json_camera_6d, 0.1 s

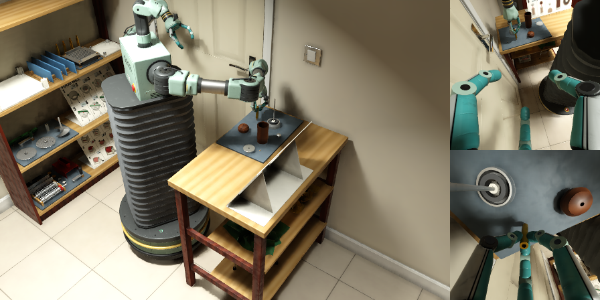R 169 -217 2277, 2 77 63, -99 -6 10, 8, tips 0 -13 146, 10 6 146, -9 6 146. L -226 -592 2389, 55 84 -3, -51 30 -81, 90, tips 0 53 147, 46 -26 147, -46 -26 147. Base. Camera 2183, -2 -77 -63
{"right": {"position": [0.169, -0.217, 2.277], "rotation": [-0.111, 0.631, -0.767, -0.994, -0.056, 0.098], "gripper": 0.008, "thumb": [0.000, -0.013, 0.146], "index": [0.010, 0.006, 0.146], "middle": [-0.009, 0.006, 0.146]}, "left": {"position": [-0.226, -0.592, 2.389], "rotation": [0.667, -0.456, -0.590, -0.506, 0.305, -0.807], "gripper": 0.090, "thumb": [0.000, 0.053, 0.147], "index": [0.046, -0.026, 0.147], "middle": [-0.046, -0.026, 0.147]}, "base": [0.000, 0.000, 0.000]}

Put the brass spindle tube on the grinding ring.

{"right": {"position": [0.172, -0.255, 2.241], "rotation": [-0.110, 0.631, -0.768, -0.994, -0.056, 0.096], "gripper": 0.000, "thumb": [0.000, -0.004, 0.142], "index": [-0.001, -0.001, 0.139], "middle": [0.003, -0.002, 0.139]}, "left": {"position": [-0.227, -0.592, 2.389], "rotation": [0.667, -0.455, -0.591, -0.506, 0.306, -0.807], "gripper": 0.090, "thumb": [0.000, 0.053, 0.146], "index": [0.046, -0.027, 0.147], "middle": [-0.046, -0.026, 0.147]}, "base": [0.000, 0.000, 0.000]}
